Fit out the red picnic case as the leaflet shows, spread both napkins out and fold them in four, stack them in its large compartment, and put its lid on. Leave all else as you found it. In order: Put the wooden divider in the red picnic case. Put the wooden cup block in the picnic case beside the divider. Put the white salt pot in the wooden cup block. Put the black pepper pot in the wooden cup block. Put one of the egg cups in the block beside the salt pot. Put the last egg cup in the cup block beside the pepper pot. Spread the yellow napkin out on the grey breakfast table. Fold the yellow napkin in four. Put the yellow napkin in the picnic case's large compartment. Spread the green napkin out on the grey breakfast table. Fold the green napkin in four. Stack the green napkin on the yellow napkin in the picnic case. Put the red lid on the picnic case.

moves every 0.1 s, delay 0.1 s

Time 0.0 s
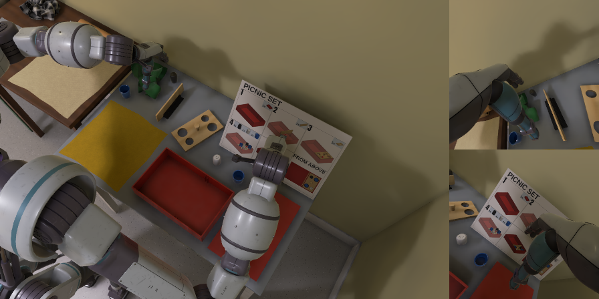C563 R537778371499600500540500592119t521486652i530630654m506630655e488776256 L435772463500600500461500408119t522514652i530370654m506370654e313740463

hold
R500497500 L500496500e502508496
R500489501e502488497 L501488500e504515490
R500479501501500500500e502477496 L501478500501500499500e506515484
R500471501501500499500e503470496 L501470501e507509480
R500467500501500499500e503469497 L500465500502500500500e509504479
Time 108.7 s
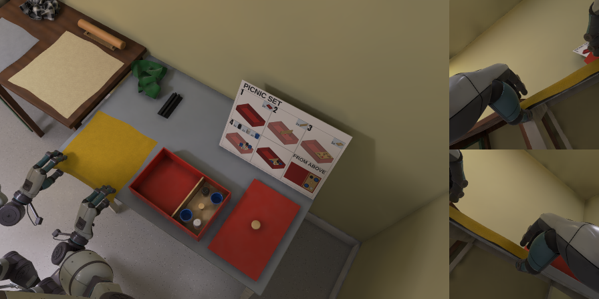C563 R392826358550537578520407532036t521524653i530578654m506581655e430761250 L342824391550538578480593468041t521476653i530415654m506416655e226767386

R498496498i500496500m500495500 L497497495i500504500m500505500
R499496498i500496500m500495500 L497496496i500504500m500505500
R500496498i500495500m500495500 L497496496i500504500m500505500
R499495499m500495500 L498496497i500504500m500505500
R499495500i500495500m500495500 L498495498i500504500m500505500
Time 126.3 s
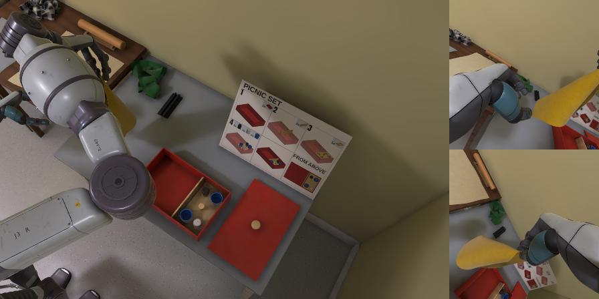C563 R409717413536590474536513593000t520549653i532559654m505559654e449675310 L349765410588547493492500400037t521470653i530414655m506414654e185737389

R512499508503518504500
R512500507502518504500
R512500507502518504500e495500508
R512500507502518504500e496493506
R513499507502518504500e496485505
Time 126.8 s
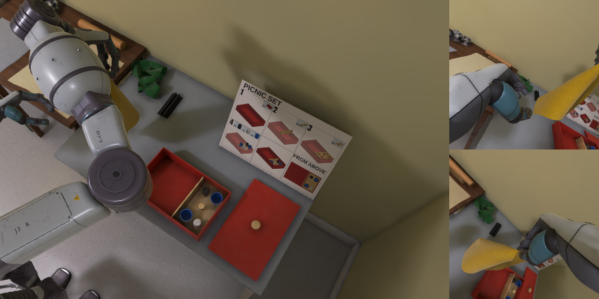C563 R414717416519593469562513577000t520549653i532559654m505559654e446675314 L349764410588547493492500400037t521470653i530414655m506414654e185737389

R512500507502518505500e496482504
R512500507502518505500e497480504
R511499506503517504500e497481503
R510500505502514503500e497486503
R508498504502510502500e497488501
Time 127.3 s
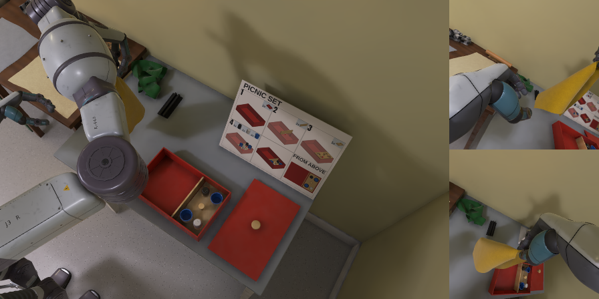C563 R419717419503595468581517557000t520549653i532559654m505559654e445667316 L349765410588547493492500400037t521470653i530414655m506414654e185737389

R504500502501506501500
hold
hold
R500499500
hold
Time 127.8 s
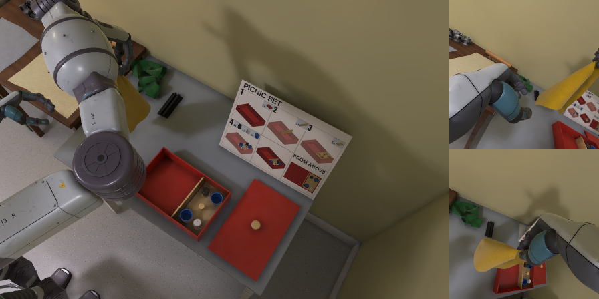C563 R420717420500595469583517553000t521549653i532560654m505559654e444665316 L349765410588547493492500400037t521470653i530414655m506414654e185737389

hold
hold
hold
hold
hold
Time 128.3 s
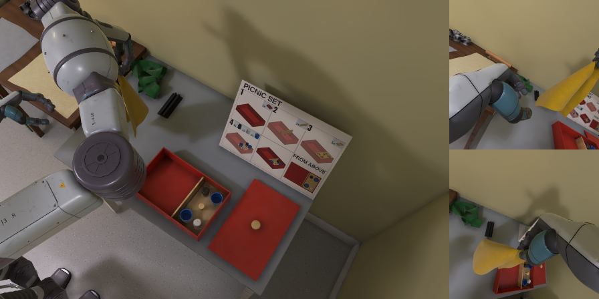C563 R420717420500595469583517553000t521549653i532560654m505559654e444665316 L349765410588547493492500400037t521470653i530414655m506414654e185737389

hold
hold
hold
hold
hold
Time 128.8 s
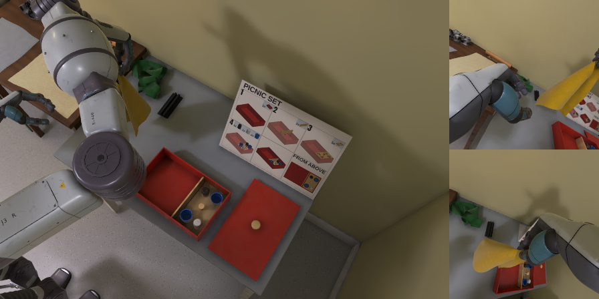C563 R420717420500595469583517553000t521549653i532560654m505559654e444665316 L349765410588547493492500400037t521470653i530414655m506414654e185737389

hold
hold
hold
hold
R500500500500500501500
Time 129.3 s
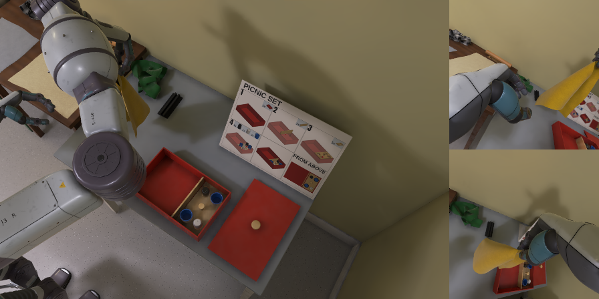C563 R420717420500595469583517553000t521549653i532560654m505559654e444665316 L349765410588547493492500400037t521470653i530414655m506414654e185737389

hold
hold
hold
hold
hold
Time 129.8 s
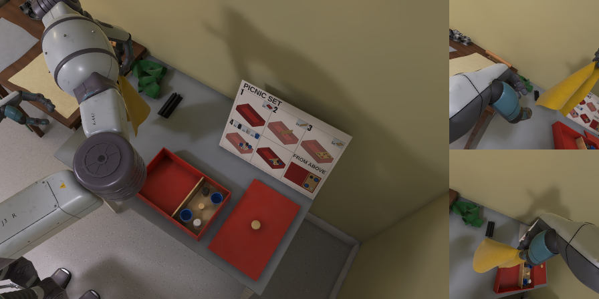C563 R420717420499595469583518553000t521549653i532560654m505559654e444665316 L349765410588547493492500400037t521470653i530414655m506414654e185737389

hold
hold
hold
hold
R501500504500503500500 L508501500500496499500
R502500509500506500500 L517502501500492499500t500501500i500499500m500499500
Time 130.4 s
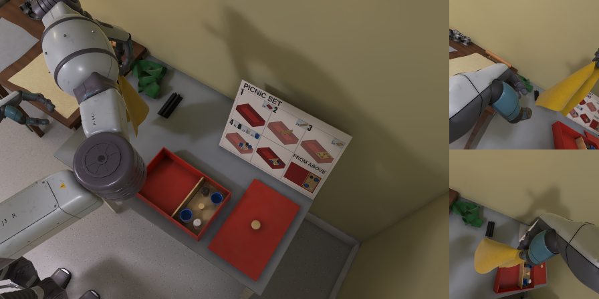C563 R420716420499595469584518552000t521549653i532560654m505559654e444665317 L350765410588547494493500400037t521470653i530414655m506413654e186739388

R504500515499509501500 L528504501500487498500e539545495
R506500518499511502500e487492518 L535505503501484498500e552553491
R507501521500512502500e485485519 L539507503502482497500e561558486
R506499521500512501500e483487520 L540506503502482497500
R505499520500513501500e483496522 L540506502501481497500
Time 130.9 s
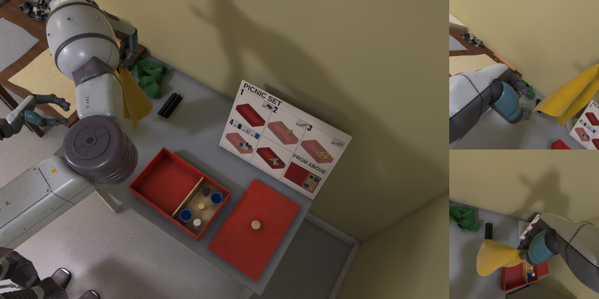C563 R422717429491595469591521536000t521549653i532560654m505559654e437662326 L366767413589543518519501402038t521471653i530413655m506413654e210763384

R505500519500513501500e483501521 L541505502501481497500
R506500520500513501500 L541506502501481497500
R507500520500512501500 L542506503502481497500
R507501520500512501500 L541507503501481498500e573525475
R506501520500512502500 L541506503501481498500e573518477
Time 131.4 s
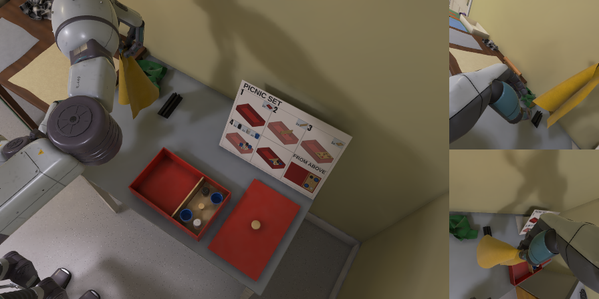C563 R425717439481594471596523515000t521549653i532560654m505559654e428663337 L385770415580538545549501413038t521471653i530413655m506413654e246781372

R505500520500513501500 L541505503501482497500e572512478
R505500519500512501500 L539507502501483497500e568507478
R504501516500510501500 L532505502501485498500
R503499511500507500500 L523502502501489499500
R501499506 L512501500
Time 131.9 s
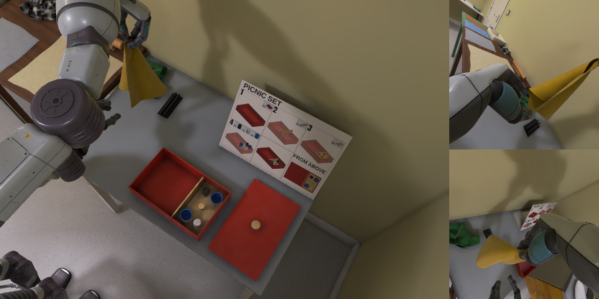C563 R427716448474593475596526496000t521549653i532560654m505559654e417664347 L402772418567535566570500429038t521471653i530413655m506413654e276784363

L504501499500498500500
R499499500
hold
hold
hold
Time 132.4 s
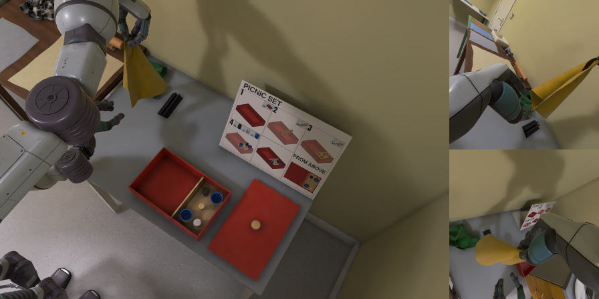C563 R427716448474593475597525496000t521549653i532560654m505559654e416664348 L403773418566535567571500430038t521471653i530413655m506413654e278784362

hold
hold
hold
hold
hold
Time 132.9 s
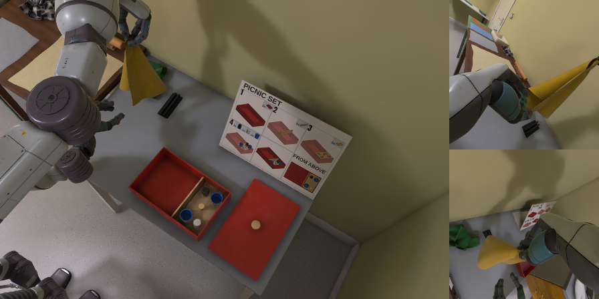C563 R427716448474593475597525496000t521549653i532560654m505559654e416664348 L403772418566535567571500430038t521471653i530413655m506413654e278784362

hold
hold
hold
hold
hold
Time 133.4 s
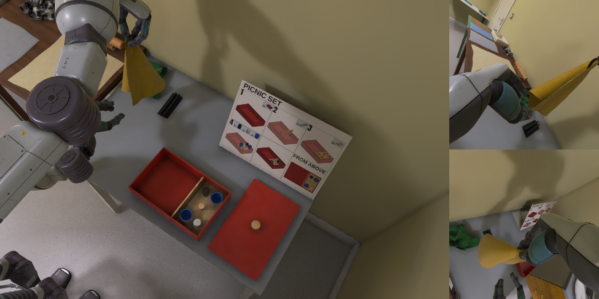C563 R427716448474593475597525496000t521549653i532560654m505559654e416664348 L403773418566535567571500430038t521471653i530413655m506413654e278784362

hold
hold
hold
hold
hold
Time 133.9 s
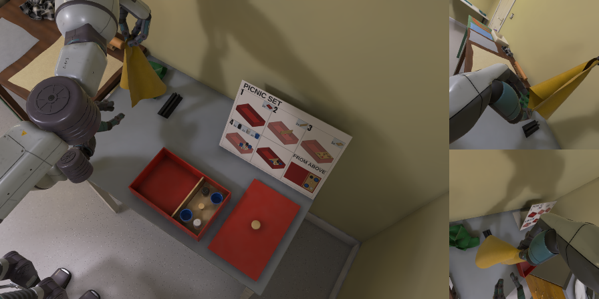C563 R427717448474593475597525496000t521549653i532560654m505559654e416664348 L403773418566535567571500430038t521471653i530413655m506413654e278784362

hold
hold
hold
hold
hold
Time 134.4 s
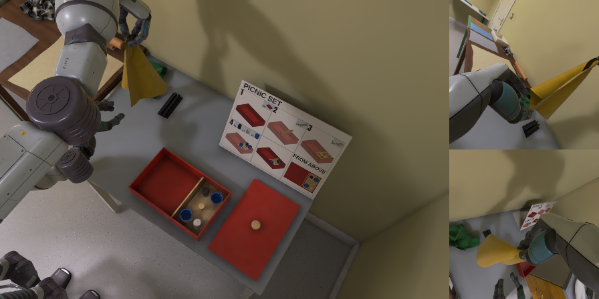C563 R427717448474593475597525496000t521549653i532560654m505559654e416664348 L403773418566535567571500430038t521471653i530413655m506413654e278784362

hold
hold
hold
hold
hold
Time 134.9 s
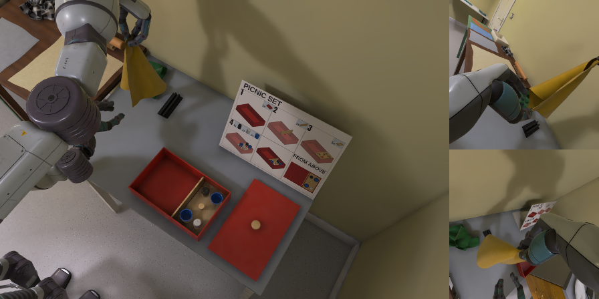C563 R427716448474593475597525496000t521549653i532560654m505559654e416664348 L403773418566535567571500430038t521471653i530413655m506413654e278784362

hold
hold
L506503507500498500500
L513506513500496500500
L519509519500494500500e527492501
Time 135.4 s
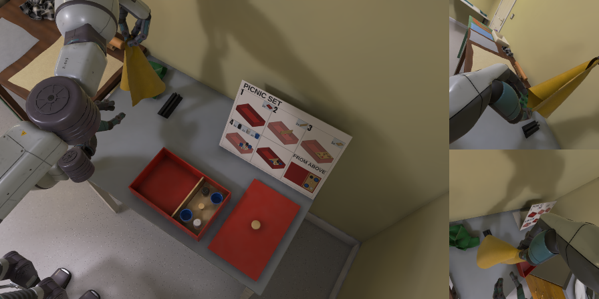C563 R426716448474593475597525496000t521549653i532560654m505559654e416664348 L405773420564534569573500432038t521471653i530413655m506413654e281783361

R501501500500501501500 L522512522500494500500e529490502
L521511523500496500500e526490503
L519511521500498500500e520492503
L515509518e514493505
L512507515
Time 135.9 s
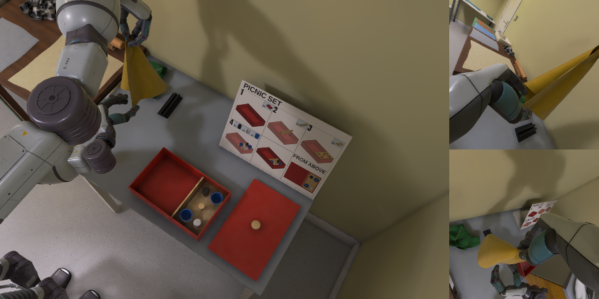C563 R427717448473593475596526495000t521549653i532560654m505559654e416664348 L414779431560534573577500436038t521471653i530413655m506413654e293779363

L507503509
hold
hold
hold
hold
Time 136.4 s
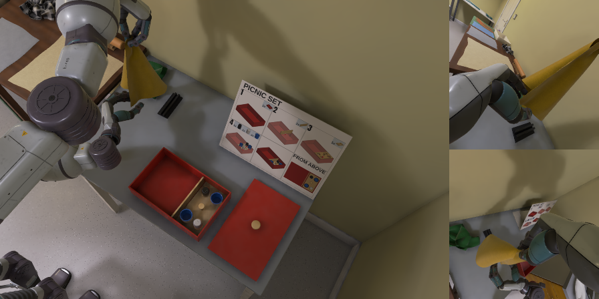C563 R427717448473593475596526495000t521549653i532560654m505559654e416664348 L416780433560534572577500436038t521471653i530413655m506413654e294778364

hold
hold
hold
hold
hold
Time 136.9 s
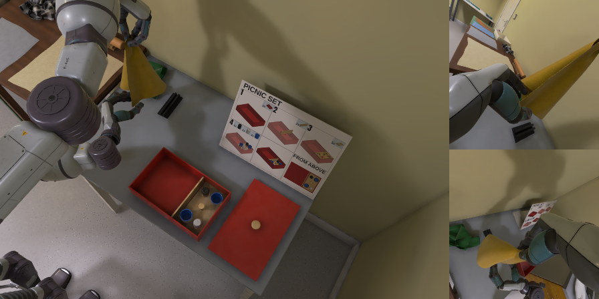C563 R427717448473593475596526495000t521549653i532560654m505559654e416664348 L416780433560534572577500436038t521471653i530413655m506413654e294778364

hold
hold
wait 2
Lt500499500i500501500
L501501500t500496500i500505500m500504500
L502502500t500495500i500506500m500505500
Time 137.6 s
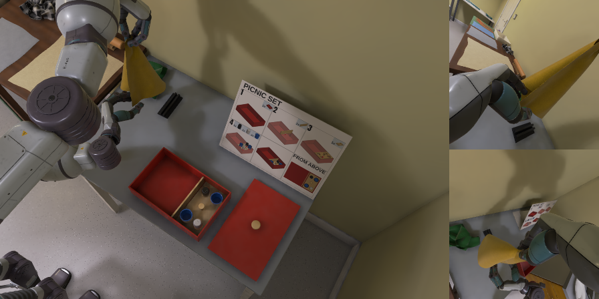C563 R427717448473593475596526495000t521549653i532560654m505559654e416664348 L416780433560534572577500436036t521470653i530414655m506413654e294778364

L503502499t500495500i500506500m500505500
L503501499t500496500i500506500m500505500
R500499500 Lt500496500i500506500m500505500
L501500500t500496500i500506500m500505500
Lt500496500i500506500m500505500
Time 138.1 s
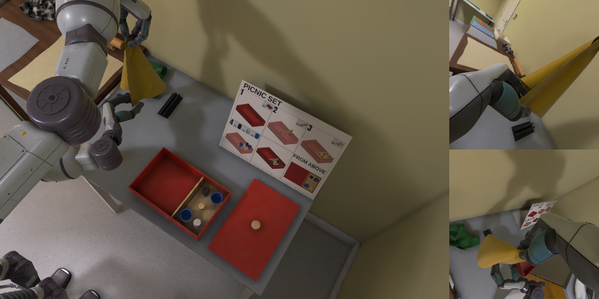C563 R427716448473593475596526495000t521549653i532560654m505559654e416664348 L417780433560534572577500436020t521463653i530424655m506422654e295778363

Lt500496500i500506500m500505500
Lt500496500i500506500m500505500
Lt500495500i500507500m500505500
Lt500495500i500507500m500505500
Lt500495500i500507499m500505500
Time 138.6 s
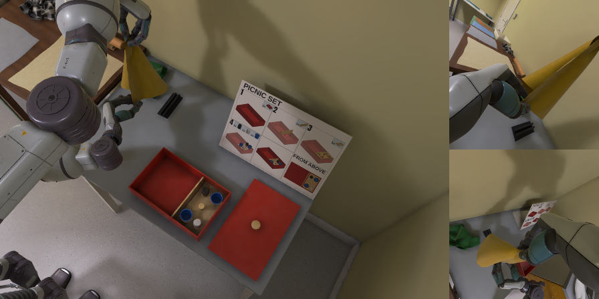C563 R427716448473593475596526495000t521549653i532560654m505559654e416664348 L417780433560534572577500436006t522457653i530433655m506429655e295778363

Lt500495500i500507499m500505500
Lt500495500m500505500
Lt500494500m500505500
R501500499500499500500 L500499500t500493499m500506500
R503502494502497500500 L498495499500503503500t500492498i499506498m500502499
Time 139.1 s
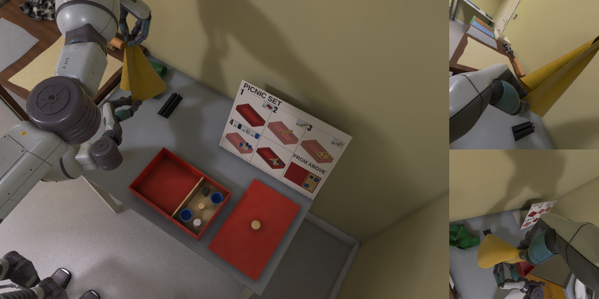C563 R427716448474593475596526496000t521549653i532560654m505559654e416664347 L417780433560534572577500436000t522453654i531436655m506437655e295778363

R505505486504495501500 L495490499500507507500t501481493i498514494m501505497
R508508477506493502500 L492484498500510511500t503471488i498521491m501508495
R509509471507491503500 L491481497501513513500t504467486i498523490m501509495e475496522
R510510469508490504500 L490479497501514514500i499523490e473494525
R510511469508490504500e540507452 L489479498501514514500t505469487e474492526
